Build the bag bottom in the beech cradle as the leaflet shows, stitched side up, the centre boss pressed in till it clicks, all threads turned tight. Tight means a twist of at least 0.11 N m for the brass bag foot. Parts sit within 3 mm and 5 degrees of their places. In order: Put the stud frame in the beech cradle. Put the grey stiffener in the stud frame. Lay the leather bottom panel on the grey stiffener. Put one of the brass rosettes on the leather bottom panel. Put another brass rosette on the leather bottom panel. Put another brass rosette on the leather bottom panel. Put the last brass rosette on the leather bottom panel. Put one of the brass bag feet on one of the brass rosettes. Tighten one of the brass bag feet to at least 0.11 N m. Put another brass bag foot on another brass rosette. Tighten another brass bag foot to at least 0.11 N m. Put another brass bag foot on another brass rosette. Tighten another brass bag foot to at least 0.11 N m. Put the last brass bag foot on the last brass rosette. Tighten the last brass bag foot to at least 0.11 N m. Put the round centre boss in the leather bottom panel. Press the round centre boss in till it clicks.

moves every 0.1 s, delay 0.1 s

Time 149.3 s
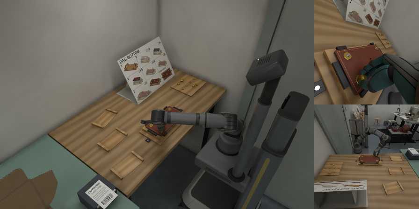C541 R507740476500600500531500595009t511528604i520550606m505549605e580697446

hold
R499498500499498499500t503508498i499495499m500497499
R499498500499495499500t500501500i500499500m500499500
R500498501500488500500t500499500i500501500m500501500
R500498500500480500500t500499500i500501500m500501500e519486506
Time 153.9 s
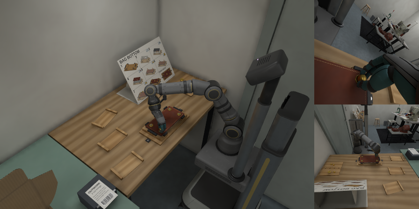C541 R507740475500600500538500407014t512525605i520551605m506551605e572689496

R501499501500551500500t501511497m500495498
R501499501500560500500t502511497i499497499m500495498
R500499501500566501500t502511497i499496499m500495498
R500499501500568501500t502513496i499496498
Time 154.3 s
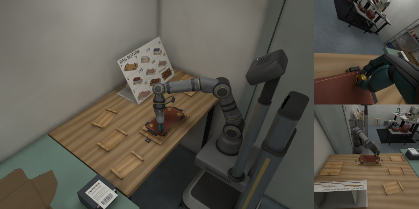C541 R507740475501600501489501401011t512527604i520551605m506550605e584683493

R500499501500569501500t502514496i499495498m499494498
R501499501500569501500t502515495m499494497
R501499500500568501500
R500498500500567501500e534500472
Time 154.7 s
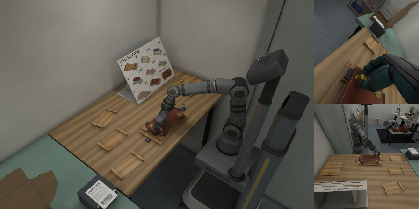C541 R507740476501600501422501437010t512527604i520551605m505549605e601678484

R500498500500566501500i499494498m500493497
R499498500500565501500e511504465
R499498500500566501500
R499498500501567501500
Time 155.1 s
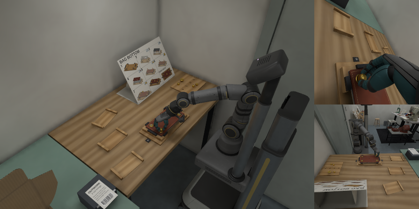C541 R508740476502600499400502507010t512528604i520551605m505550605e610678475

R498497500501569501500e476511462
R498497500502570501500
R498498500502570501500e456523453
R499500500501569500500e448528456
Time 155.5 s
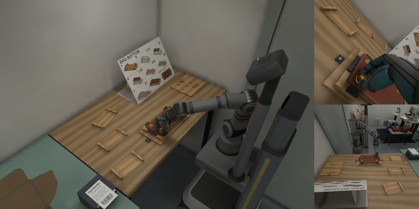C541 R507739476500600499433501574010t512528604i520551605m505550605e605681462

R500501500500569499500
R500501500500568499500
R500502500500552499500
R500501500500530499500
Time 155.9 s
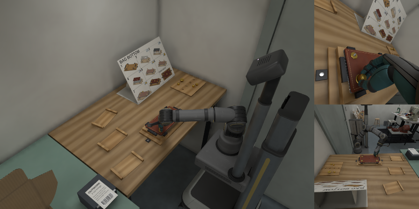C541 R507739476499600500505500600010t512528604i520551605m505550605e588692448

hold
hold
hold
Rt503513496
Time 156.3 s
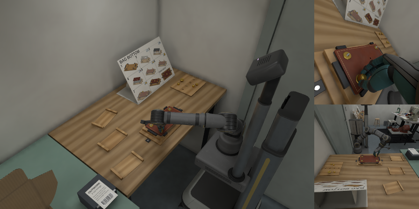C541 R507740475500600500531500595010t511528604i520551605m505550605e580697446

Rt502508498i500496499m500495498
R500498501499498500500t500501500i500499500m500499500
R499498501499493500500t500499500i500501500m500501500
R499498501500487500500t500499500i499502500m500501500
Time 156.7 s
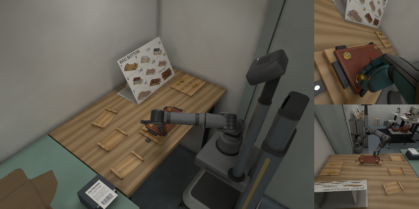C541 R507740475500600500531500595011t512527604i520552605m505550606e580697446

R500499501500476500500t500498500i500502500m500502500e522484506
R501499501500462500500t500498500i500503500m500502500e536473517
R501499501500449500500t500498500m500503500
R500498501500440501500i500501500e549460550
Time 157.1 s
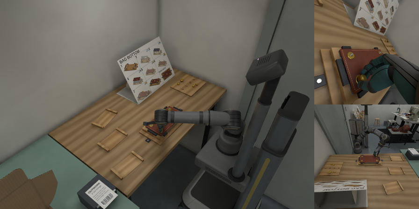C541 R507740476500600500514500599015t512525605i520554605m505552606e586692448

R500499501500439501500m500503500
R500502500500444500500t501499500e535473562
R500506500500450499500m500501499e528487537
R499506499500452499500e525496514
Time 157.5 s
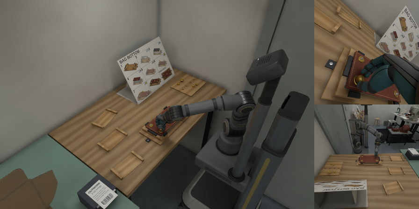C541 R507738476499600500445500583019t512524605i520555605m505556606e602680466

R500502500500447500500i500501500e524498508
R500498501500442501500
R500498502500438501500
R499498503500437501500
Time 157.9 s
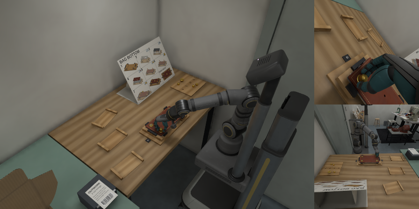C541 R507740475501600500408501538020t512523605i520556605m505556605e609679471

R499499503500435501500
R499499502499434501500
R499499501499433501500
R499498501499432501500
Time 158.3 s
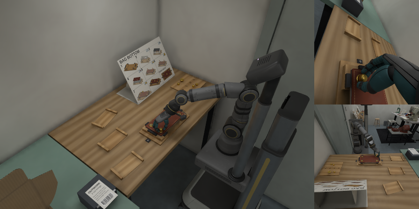C541 R508740476501600501403501477020t512523605i520556605m505556605e607678480

R499498501498432501500
R499498501498432500500
R500498501498432500500
R500499501499433500500
